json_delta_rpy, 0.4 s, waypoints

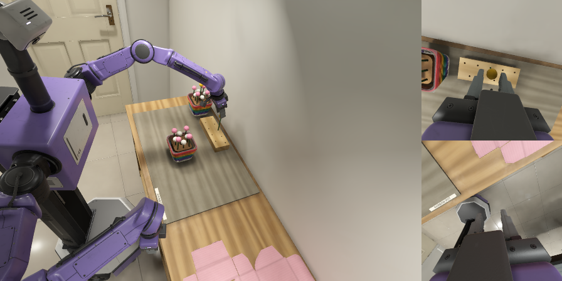R 409 -344 191, 0 0 -100, 2 -100 0, 40. L 701 318 181, 29 10 -95, 34 -94 0, 36. Base. Camera 485 -606 989, 13 66 -74, 99 -7 12

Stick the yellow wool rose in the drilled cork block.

{"right": {"position": {"x": -0.3, "y": -0.2, "z": 0.0}}, "left": {"position": {"x": 0.8, "y": -1.3, "z": -20.2}, "rotation": {"roll": 0.1, "pitch": -0.4, "yaw": 0.0}}, "base": {"forward": 0.1, "left": 0.0, "turn_left": 0.0}}
